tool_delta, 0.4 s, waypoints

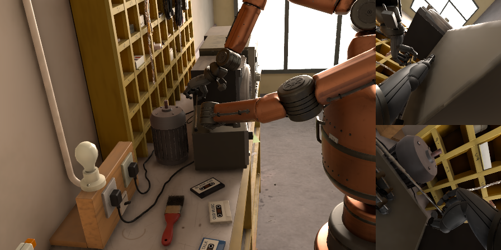R -20 548 1408, -15 95 28, -98 -18 8, 9, tips 15 24 92, 15 55 92, 6 37 60, -8 33 53. L 38 626 1259, -1 95 32, 2 32 -95, 26, tips 47 -87 62, 23 -121 81, 4 -130 84, -15 -122 81. Camera 1558, -4 42 91, 100 9 0

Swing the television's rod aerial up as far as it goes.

R501521496467496508505t500497499i500503500m500500502r500501503 L500504509495501500485t500500500i499508508m500511510r500508508
